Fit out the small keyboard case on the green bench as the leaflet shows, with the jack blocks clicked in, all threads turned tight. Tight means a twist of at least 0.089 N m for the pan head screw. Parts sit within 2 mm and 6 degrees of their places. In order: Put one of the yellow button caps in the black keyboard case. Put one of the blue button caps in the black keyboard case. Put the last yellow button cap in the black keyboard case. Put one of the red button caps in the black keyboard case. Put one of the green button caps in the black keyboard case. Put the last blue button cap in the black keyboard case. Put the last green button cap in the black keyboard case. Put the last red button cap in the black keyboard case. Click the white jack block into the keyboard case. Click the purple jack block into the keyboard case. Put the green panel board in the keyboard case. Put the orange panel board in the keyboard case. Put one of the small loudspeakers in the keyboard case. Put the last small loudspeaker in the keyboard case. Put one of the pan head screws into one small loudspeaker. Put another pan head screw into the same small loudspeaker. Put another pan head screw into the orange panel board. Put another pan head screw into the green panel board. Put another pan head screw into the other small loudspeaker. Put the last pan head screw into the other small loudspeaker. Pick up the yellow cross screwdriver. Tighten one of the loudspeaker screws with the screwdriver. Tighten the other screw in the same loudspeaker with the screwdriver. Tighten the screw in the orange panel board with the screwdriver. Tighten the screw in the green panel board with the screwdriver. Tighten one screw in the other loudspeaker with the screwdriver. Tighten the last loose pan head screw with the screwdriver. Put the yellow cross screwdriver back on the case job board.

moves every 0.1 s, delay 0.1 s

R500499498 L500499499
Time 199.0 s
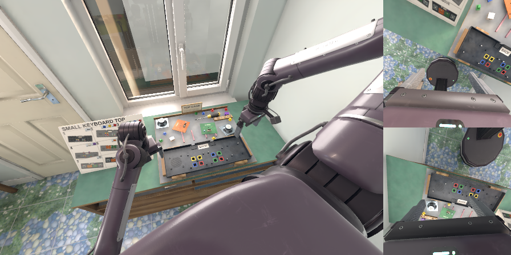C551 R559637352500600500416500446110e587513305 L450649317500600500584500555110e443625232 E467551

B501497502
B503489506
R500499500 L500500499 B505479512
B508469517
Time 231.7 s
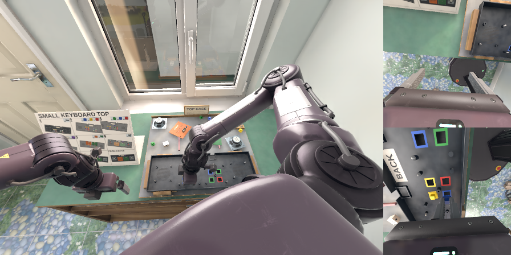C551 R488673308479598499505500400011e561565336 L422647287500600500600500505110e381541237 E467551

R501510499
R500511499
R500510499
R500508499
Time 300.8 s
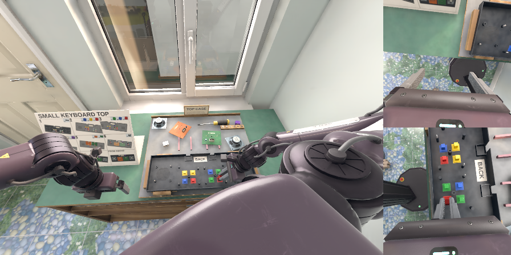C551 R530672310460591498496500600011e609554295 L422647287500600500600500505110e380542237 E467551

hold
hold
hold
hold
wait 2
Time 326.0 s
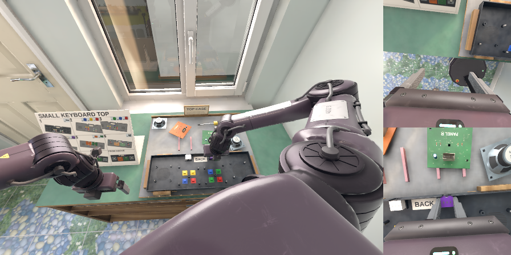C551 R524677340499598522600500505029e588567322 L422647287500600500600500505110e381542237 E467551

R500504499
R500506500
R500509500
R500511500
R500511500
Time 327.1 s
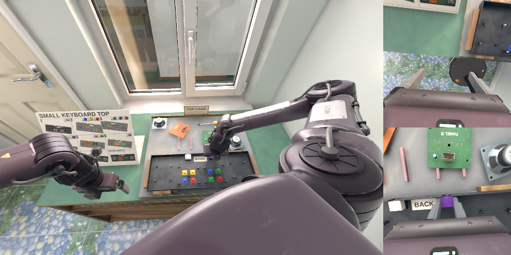C551 R524678341499598522600500505029e588567323 L422647288500600500600500505110e381542238 E467551

R500502499
R500501499
hold
hold
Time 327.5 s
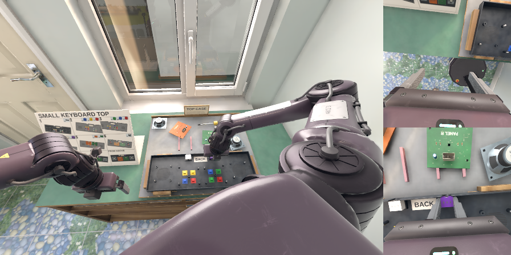C551 R524677340499598522600500505029e588567322 L422647287500600500600500505110e381542237 E467551

R500501499500500500513
hold
hold
hold
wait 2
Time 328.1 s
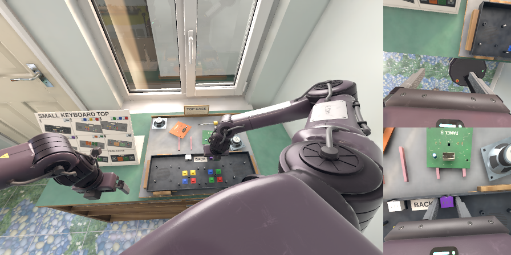C551 R524678339499598521600500505042e588567322 L422647287500600500600500505110e381541237 E467551

hold
hold
R499493499
R499486499
R500483500500498500500
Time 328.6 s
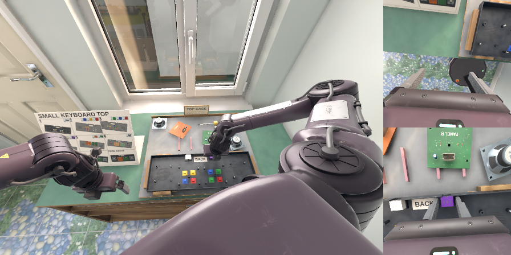C551 R524675339499598521600500505042e589566321 L422647287500600500600500505110e381541237 E467551

R501482502500494499482
R501485509498485497500
R501489516496474495500
R501493523495464494500
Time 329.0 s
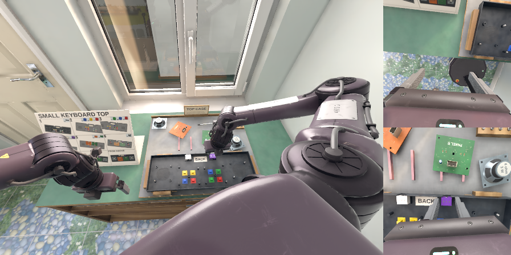C551 R524669344498598518596497528025e590564320 L422647287500600500600500505110e381542237 E467551

R501495527494457493500
R501497528494454494500
R501499528494454496500e483498513
R502501525494458497500
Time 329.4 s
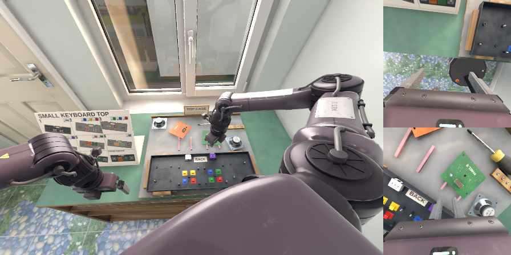C551 R525668356498600507557495582024e586563324 L422647287500600500600500505110e381542237 E467551

R502502522495463498500
R501504516496470499500
R501505513497477500500
R501506508498485500500
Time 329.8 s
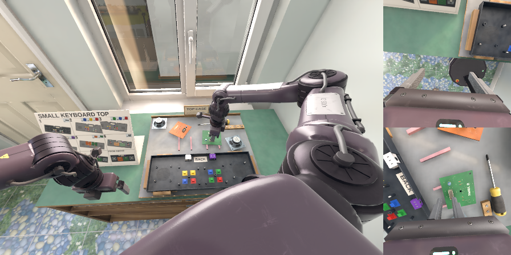C551 R526670364498600499514501599024e580564328 L422647287500600500600500505110e381541237 E467551

R500506504500491500500
hold
R500500499
R500499499500500500500
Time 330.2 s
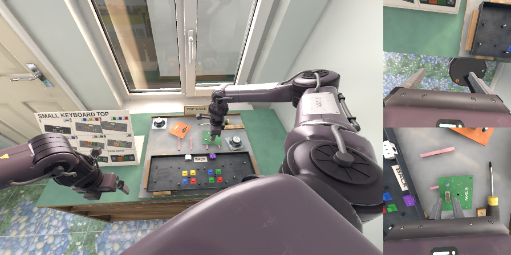C551 R526672366498600499506501600024e578564328 L422647287500600500600500505110e381541237 E467551

hold
hold
hold
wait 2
R500503499501500499500
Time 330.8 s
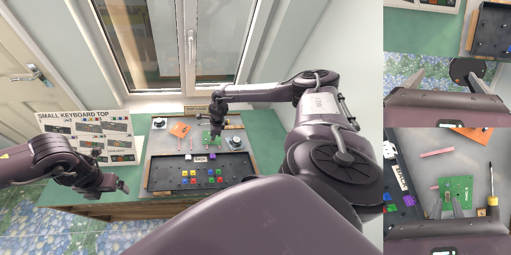C551 R526672366498600498506502600024e578564329 L422647287500600500600500505110e381541237 E467551

R500509499
R499512499501501499500
R499513499501501499500
R500512499
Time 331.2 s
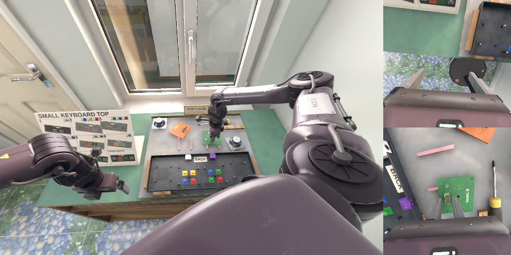C551 R526677366500600500507500600024e576566330 L422647287500600500600500505110e381541237 E467551

R500509499
R501506499
R500504499
hold
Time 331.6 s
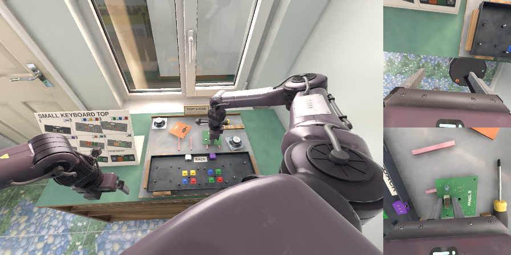C551 R526681366500600500507500600024e575568330 L422647287500600500600500505110e381541237 E467551

hold
R500499499500500500483
hold
R500499498
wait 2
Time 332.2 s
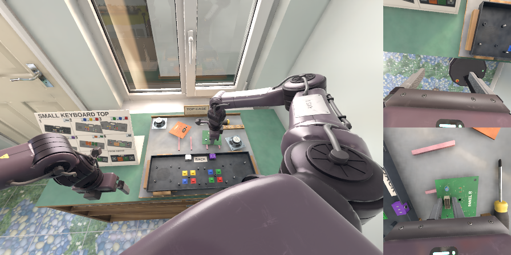C551 R526681366500600500507500600013e575568330 L422647287500600500600500505110e381541237 E467551

hold
hold
hold
R500493498501502500500
R500486496501506500500
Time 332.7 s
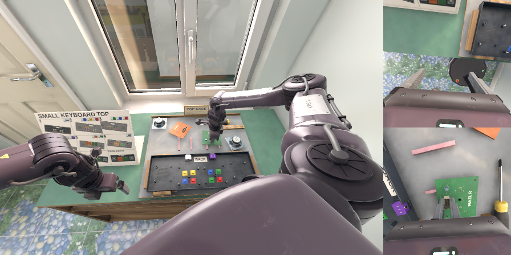C551 R526680366500600500508500600012e575568330 L422647287500600500600500505110e381541237 E467551

R499479490500518500500
R499477483500531500500
R500480478500541500500
R500485475500546500500
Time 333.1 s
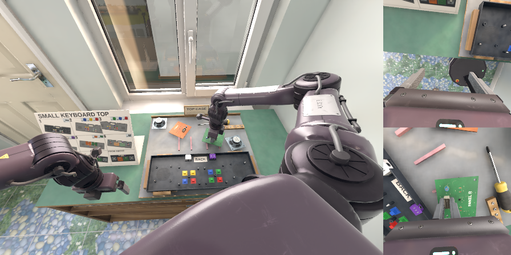C551 R526671360500600500548500587012e581565327 L422647287500600500600500505110e381541237 E467551

R499488475500548500500e508496495
R499490475499548500500
R499492475500549500500
R499494474500549500500
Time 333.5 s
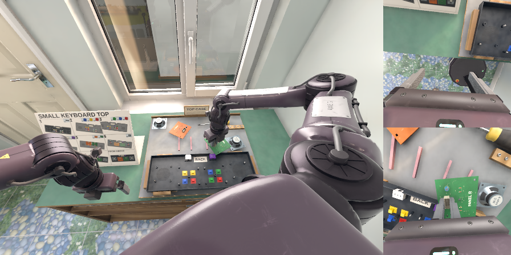C551 R525667349500600500595500533012e586564323 L422647287500600500600500505110e381542237 E467551

R500495475500549500500
R500496475500549500500
R499497475500549500500
R499499475500548500500
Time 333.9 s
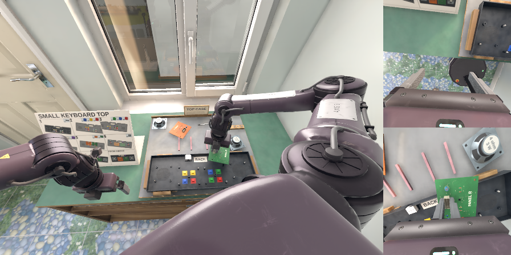C551 R525666339500600500592500460012e589565321 L422647287500600500600500505110e381542237 E467551

R499500475500548500500
R500500476500547500500
R500501478500543500500e502499500
R499502480500538501500
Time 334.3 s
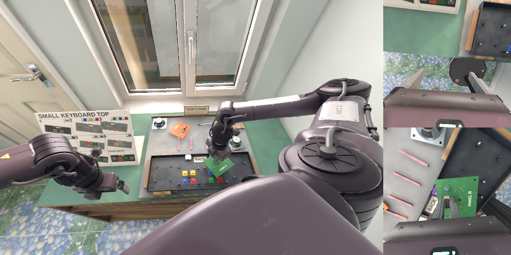C551 R525666329500600501545500411012e591565320 L422647287500600500600500505110e381542237 E467551

R499503484500531501500
R500504487499524500500
R500504491500516500500
R500504494500509500500
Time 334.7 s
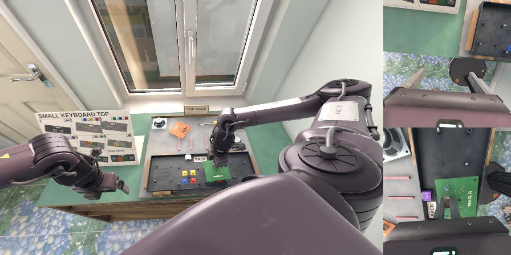C551 R525668323500600500508500400012e591565319 L422647287500600500600500505110e381542237 E467551

R500502497500504500500
hold
hold
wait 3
R500503498500501500500
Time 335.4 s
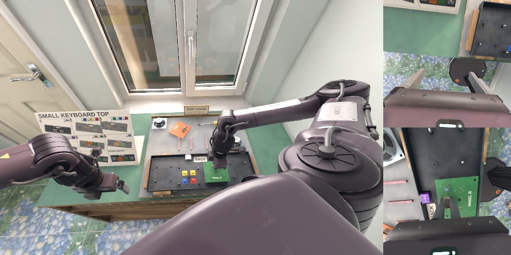C551 R525669323500600500505500400012e591566319 L422647287500600500600500505110e381542237 E467551

R500507498
R500509499
R500509499
R500508499
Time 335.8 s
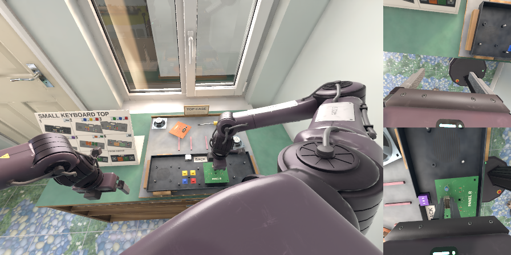C551 R525673323500600500504500400012e590567320 L422647287500600500600500505110e381542237 E467551

R500506499
R500504498
R499503498
hold
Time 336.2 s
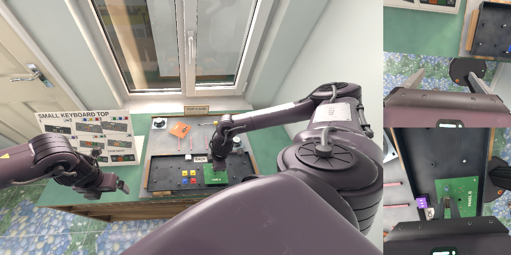C551 R525675323500600500504500400012e589568320 L422647287500600500600500505110e381542237 E467551

R500500499
R500500499
hold
R500500499500500500512
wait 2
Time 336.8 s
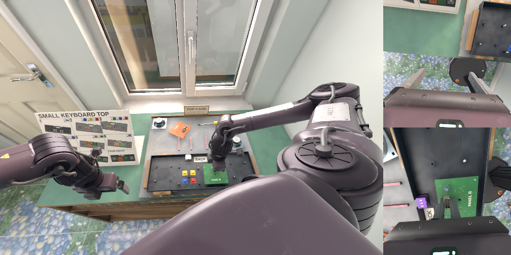C551 R525675323500600500504500400012e589568320 L422647287500600500600500505110e381542237 E467551

hold
hold
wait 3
R500492499
R500485500
